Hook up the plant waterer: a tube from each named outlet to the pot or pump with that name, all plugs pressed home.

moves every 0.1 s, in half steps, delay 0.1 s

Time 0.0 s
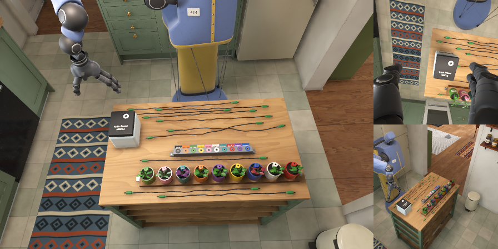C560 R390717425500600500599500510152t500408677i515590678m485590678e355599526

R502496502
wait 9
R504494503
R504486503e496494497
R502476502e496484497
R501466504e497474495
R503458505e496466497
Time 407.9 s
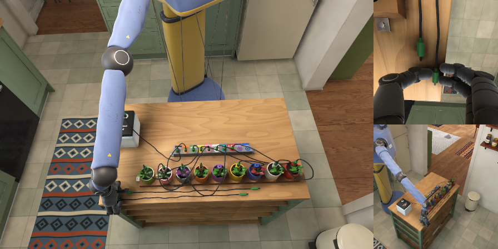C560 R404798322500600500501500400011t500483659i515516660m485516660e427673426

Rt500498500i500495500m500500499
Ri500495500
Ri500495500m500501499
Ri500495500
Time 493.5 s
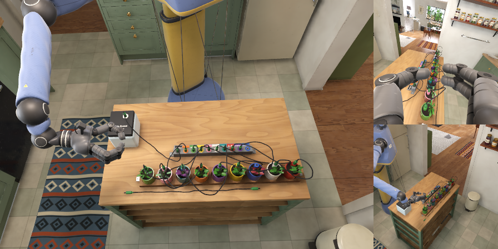C560 R430703348594534501506486401023t500477659i515523660m485522660e354644468

R453524463503518533500
R461540460504516543500
R467552459505514551500
R482568459507510564500
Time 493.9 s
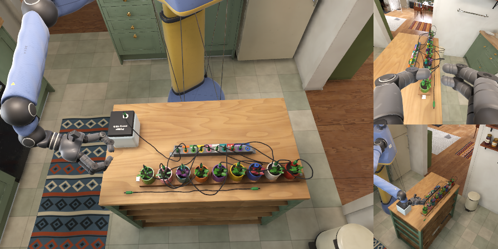C560 R419712339580559491496490401023t500477659i515523660m485522660e360641461

R493584461510504574500e593474414
R505590466509500578500e606474410
R504596470510498588500e623474402
R515596480509496582500e628486409
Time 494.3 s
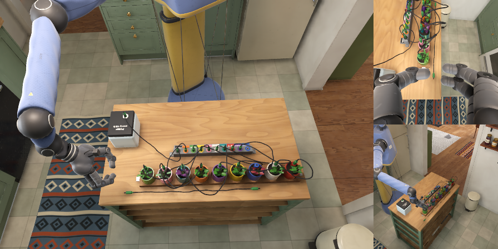C560 R417733330538593496499496400023t500477659i515523660m485522660e379636445

R515612494508496574500e627512417
R510618499505498553500e608536435
R508624503500500526500e572554460
R501632508e550570473
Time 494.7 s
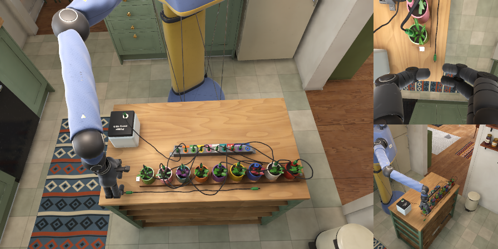C560 R417758329501600501501501400023t500477659i515523660m485522660e397641433

R501628506e545578480
R503612505e542578486
R505596507
R507570507
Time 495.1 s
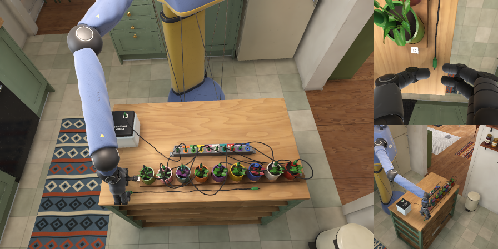C560 R418783329500600500501500400023t500477659i515523660m485522660e404655431

R503548507
R501524506
hold
hold
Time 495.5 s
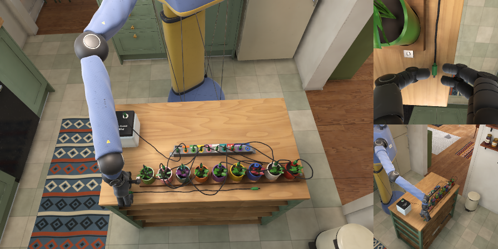C560 R418791329500600500501500400023t500477659i515523660m485522660e406659431

hold
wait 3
R501496506
hold
hold
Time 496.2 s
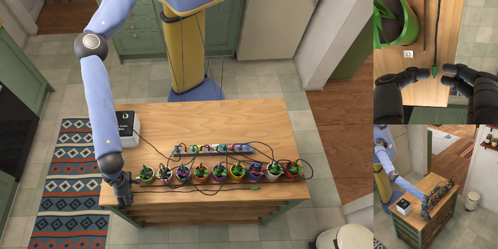C560 R418791329500600500501500400023t500477659i515523660m485522660e406659431

hold
R501508504500498500500
R501520504
R501524504
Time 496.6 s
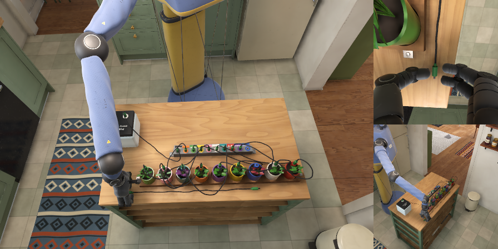C560 R418793329500600500502500400023t500477659i515523660m485522660e407661430

R499522504
R499514506
R501506506
hold
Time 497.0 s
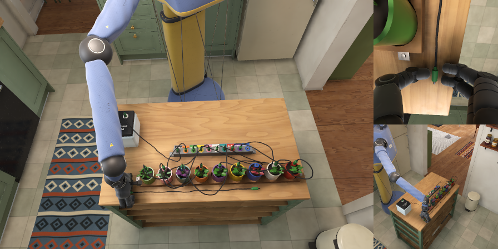C560 R418798329500600500502500400023t500477659i515523660m485522660e409663430

hold
Rt500504500i500496501m500496500
Rt500505500m500495500
R501496504i500495500m500495500
Rt500504500i500495500m500495500
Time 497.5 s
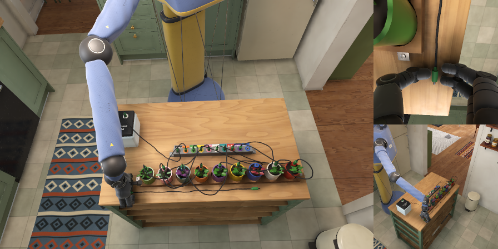C560 R418798329500600500502500400016t500481659i515520661m485519660e409663430

Ri500495500m500495500
Rt500503500i500495500m500495500
Rt500498500i500495500m500499500
Ri500495500
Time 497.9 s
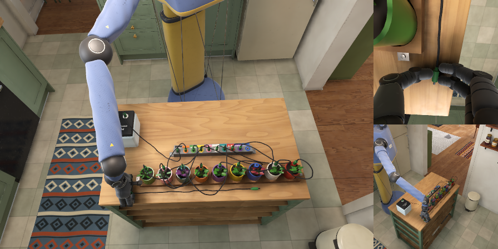C560 R418798329500600500502500400008t500483659i515514660m485514661e409663430

Rt500498499i500495499m500501499
Ri500494499
Rt500506497i500497498m500496498
Rt500515492i500492494m500488494
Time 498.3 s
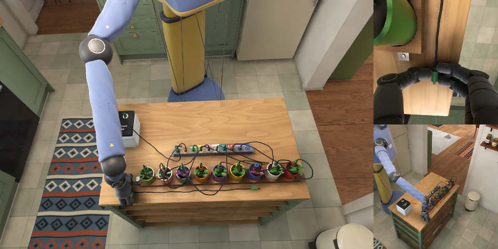C560 R418798329500600500502500400009t500481659i515509660m485515660e409664430

Rt500522486i500486490m500482490
Rt500523485i500483489m500481489
Rt500521486m500481489
R501498504t500521486i500482489
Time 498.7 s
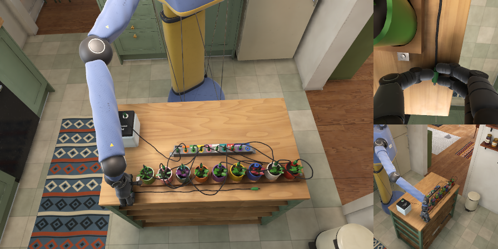C560 R418798329500600500502500400003t500485657i515509659m485513659e409663430

R501500504m500480489
hold
hold
R501496504
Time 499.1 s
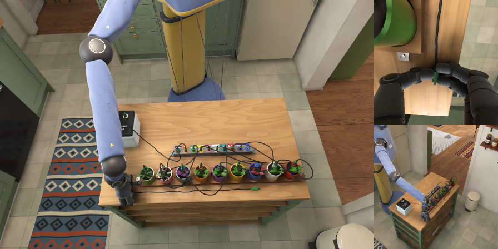C560 R418798329501600500502500400003t500485657i515509659m485513660e409664430

hold
hold
hold
R501494504
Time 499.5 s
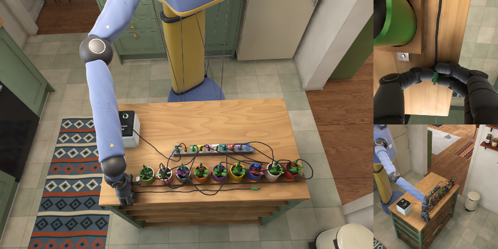C560 R418798329501600500502500400003t500485657i515509659m485513660e409664430

hold
hold
hold
Rt500521486
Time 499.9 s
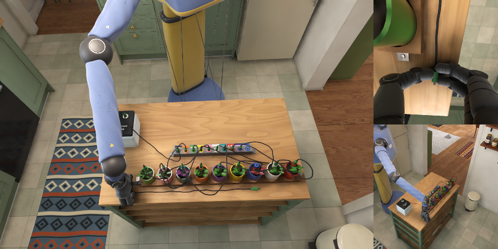C560 R418798329500600500502500400003t500485658i515509659m485513660e409664430

Rt500515490i500489493m500486492
Rt500504498i500500499m500497498
Rt500497501i500508501m500504500
Rt500496501i500509501m500504500
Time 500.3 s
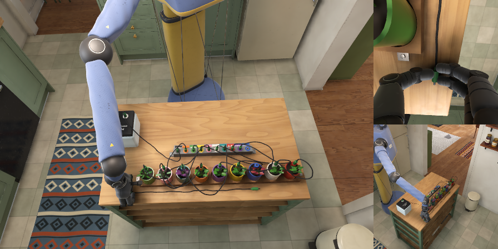C560 R418797329500600500502500400005t500485658i515511659m485515660e409663430

Rt500496501i500508501m500503499
Ri500504501m500502500
Rt500499500i500501500m500501500
Ri500499500
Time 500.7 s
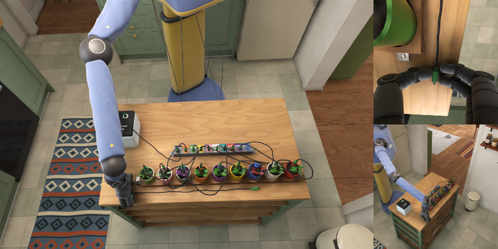C560 R418798329500600500502500400014t500481659i515518660m485517660e409664430

R503496507
Rt500505500i500495500m500495500
Ri500495500
Ri500495500
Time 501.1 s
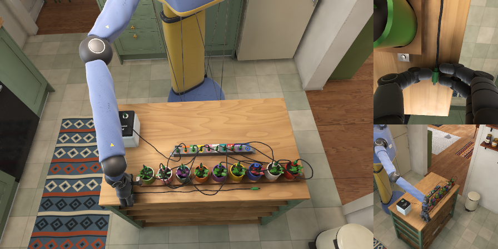C560 R419798329500600500502500400008t500484659i515515660m485515660e409663430

Rt500498500i500495500m500501500
Rt500499500i500499500m500499500
Rt500509495i500492496m500492496
Rt500518489i500487492m500484492
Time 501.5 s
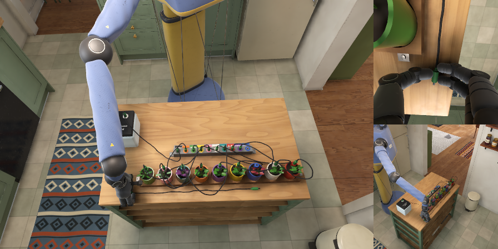C560 R419797329500600500502500400007t500484659i515512660m485514660e409663430

Rt500523484i500482488m500480488
R501496504t500522485i500482488
R501498504i500482489
R501502504m500481489
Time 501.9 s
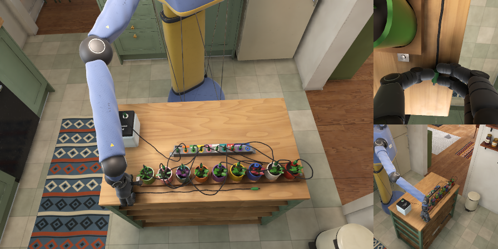C560 R419798329500600500502500400003t500486658i515511659m485513660e409664430

hold
hold
R501478506
R501448506
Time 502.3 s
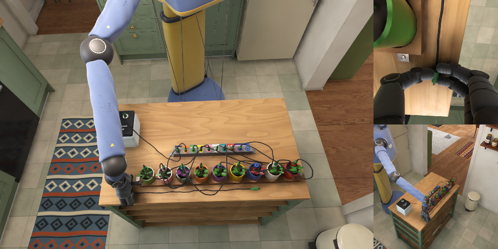C560 R419796329500600500502500400002t500486658i515510659m485513660e408663430

R499416504
R499392506
R501376504e490444497
R499374504501500496500e488446500
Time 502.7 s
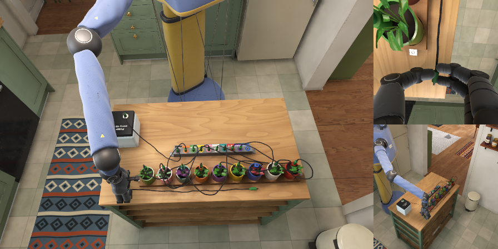C560 R419775329501600499502499400002t500486658i515510659m485513660e399650433

R495392503495502477500e453460522
R493416505488502458500e414480548
R485420506483502449500e400494565
R481410505479502447500e399500573
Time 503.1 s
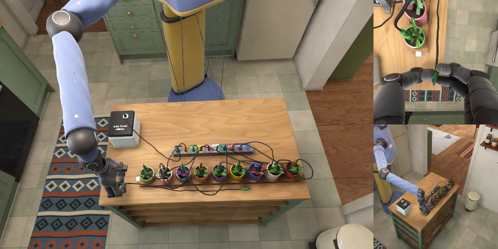C560 R417752329530595489499489401002t500486658i515510659m485513660e380643444

R477400503476500444500
R475390505471496447500
R473380506469494451500
R470374510466490457500
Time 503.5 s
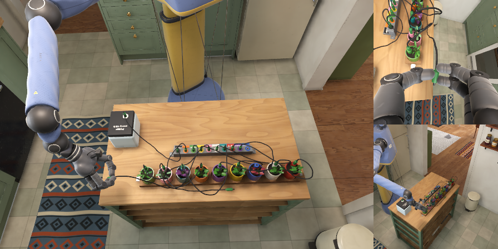C560 R413731329558577474495472404002t500486658i515510659m485513660e358643464

R468374512463488462500
R468374512462486468500
R470374514459486474500
R474374514456484480500
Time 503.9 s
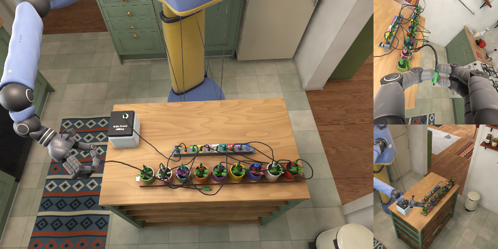C560 R407703331576553462495447415002t500486658i515510659m485513660e345641480

R477376517454484483500e472502542
R482372516451484487500
R481362518445482490500
R483368520446484496500
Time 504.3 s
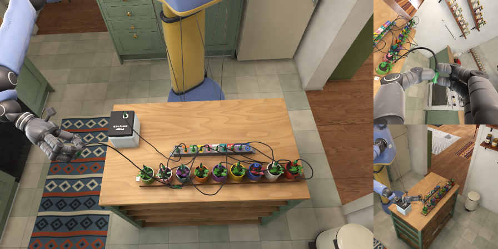C560 R402676334584532457499421439003t500486658i515510659m485513660e339641491

R489372519445486500500
R491372519445488502500
R495372520445488504500
R499372522445490506500
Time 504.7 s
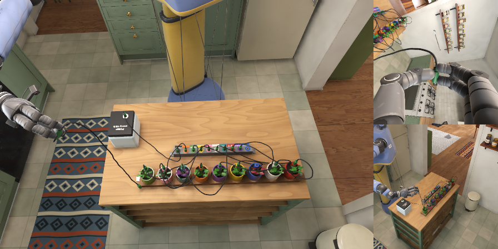C560 R400648338588517456506403476003t500486658i515510659m485513660e335639497

R505372525444490508500e498502502
R510372532442490512500
R517372537441490514500
R526380548443490518500
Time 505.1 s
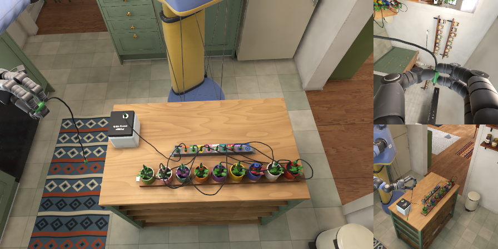C560 R402621344590506457516403519003t500486658i515510659m485513660e334638499

R536388560443490520500
R548402572444486524500
R558414579447484529500
R569430584451484531500
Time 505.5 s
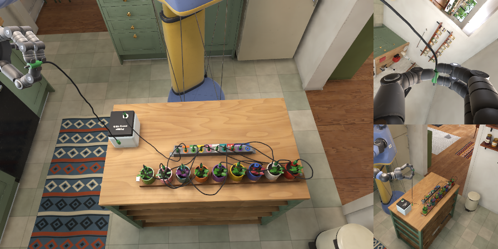C560 R412599359593507463529425559003t500486658i515510659m485513660e333634503

R576442590453484536500e497476506
R582454594456484538500e502478500
R583466597460484541500e502472500
R585478599463484545500
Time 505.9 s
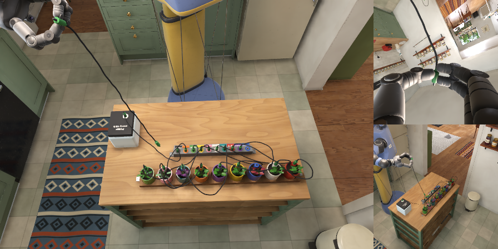C560 R429590378592522468538459583003t500486658i515510659m485513660e332629505

R585488601467486546500
R574500591472488542500
R560508575479490537500
R551512566483492536500
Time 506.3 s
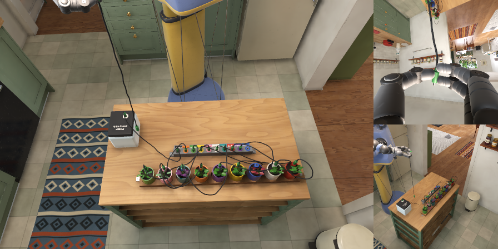C560 R446591399583546468539495592003t500486658i515511659m485513660e334622503

R544516557487494533500
R536518545492496527500
R531518539495498523500
R529518536497498524500i500482489m500480489e501444524
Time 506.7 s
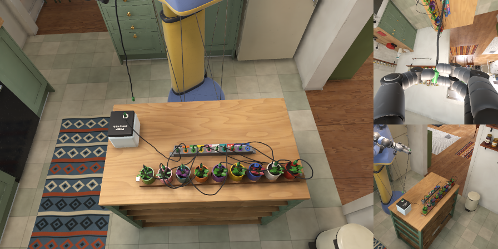C560 R453596407574558466537507593003t500486658i515511659m485513660e336616502

R529518536495498523500t500519487i500485491m500483490e503428535
R529524536496498526500t500518488m500483491e503414549
R528534532498500530500t500520486i500483490m500482490e512404546
R526540530499502532500t500522484i500482489m500480488e522406533
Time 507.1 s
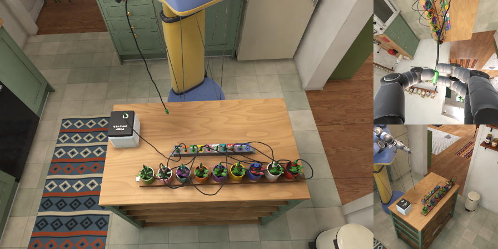C560 R459604415558573464534519592003t500486658i515511660m485513660e338594511

R524544528499502532500e527414524
R523546525499502532500
R521552523501502536500
R521558523503502539500
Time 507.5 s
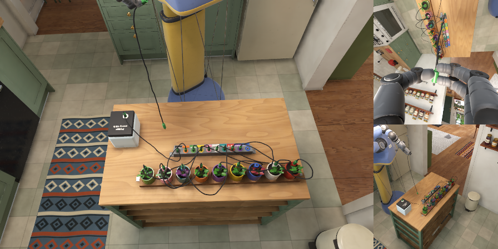C560 R463615419539585464530526592002t500486658i515510660m485513660e347571516

R521562523503502539500
R521562523502502541500
R519564521504500543500
R518562519504500541500
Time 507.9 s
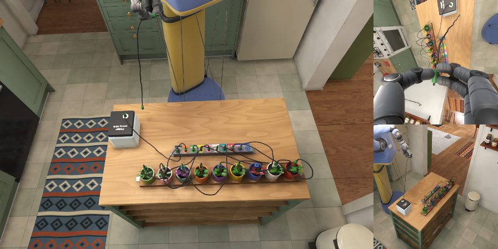C560 R467630423510593465522532592002t500486658i515510660m485513660e368546513

R514548516502498531500
R510534514501498520500
R503514510
R499500506500500502500
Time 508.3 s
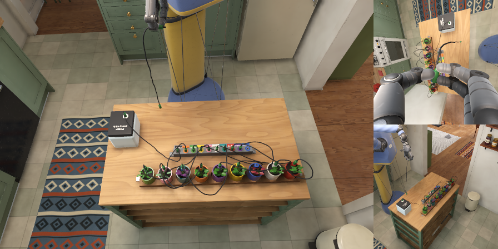C560 R469638425494594467516534593002t500486658i515510660m485513660e382536510

R497496506
hold
hold
hold
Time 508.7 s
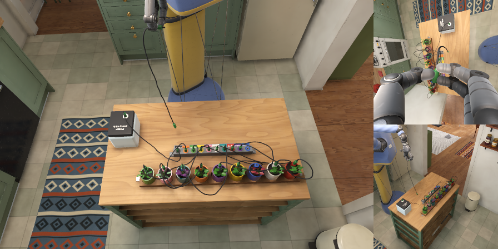C560 R468638425494594466515534593002t500486658i515510660m485513660e382535509

hold
hold
hold
hold
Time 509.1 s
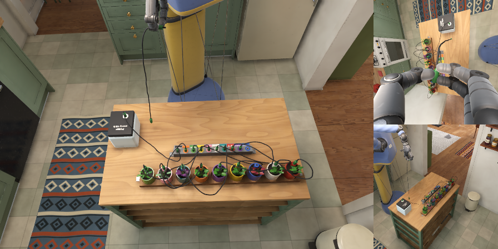C560 R469638425494594466515534593002t500486658i515510660m485513660e382535509

hold
hold
hold
hold
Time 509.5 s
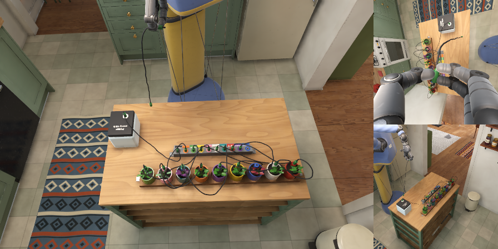C560 R468638425494594466515534593002t500486658i515510660m485513660e382535509

hold
hold
hold
hold
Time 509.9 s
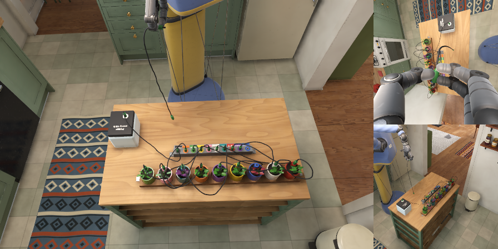C560 R468638425494594466515534593002t500486658i515510660m485513660e382535509

hold
hold
hold
hold
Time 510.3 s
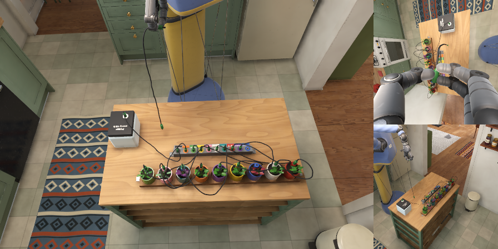C560 R468638425494594466515534593002t500486658i515510660m485513660e382535509

hold
hold
hold
hold
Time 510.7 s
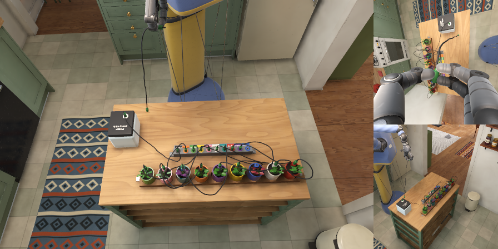C560 R468638425494594466515534593002t500486658i515510660m485513660e382535509

hold
hold
hold
hold
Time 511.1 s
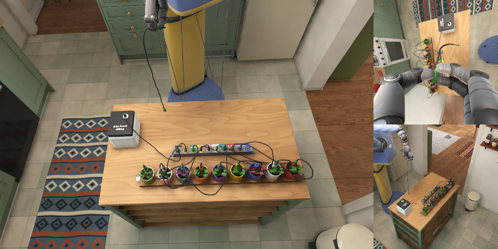C560 R468638425494594466515534593002t500486658i515510660m485513660e382535509

hold
hold
hold
hold
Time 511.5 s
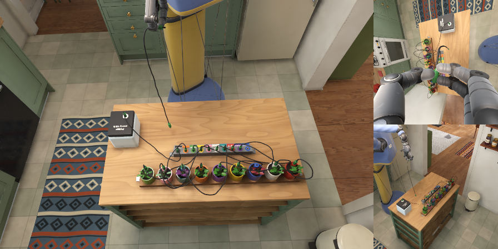C560 R468638425494594466515534593002t500486658i515510660m485513660e382535509

hold
hold
hold
hold
